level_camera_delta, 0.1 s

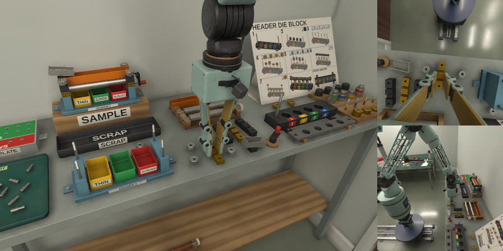R 82 446 567, 0 100 0, -93 0 -37, 21. Base. Camera 472, 2 56 83, 100 -3 0

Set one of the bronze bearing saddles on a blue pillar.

R498488500500500500491 B500500500
